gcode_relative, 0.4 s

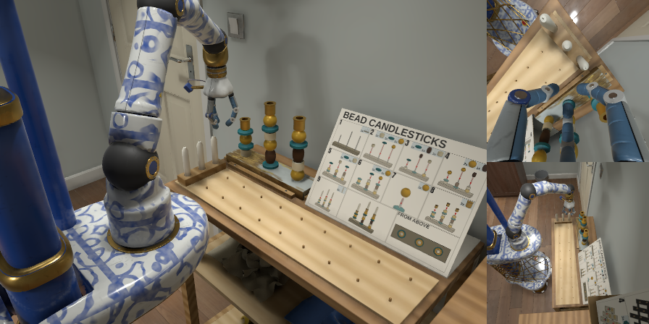R 480 232 199, 0 -1 -100, 96 29 -1, 32, tips 0 -24 146, 21 12 146, -21 12 147. Base. Camera -252 -702 688, 58 66 -47, 74 -67 -4

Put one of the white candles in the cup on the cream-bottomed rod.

G91 G1 X0.2 Y26.9 Z-21.2 A0.3 B0.0 C16.0 S32.7
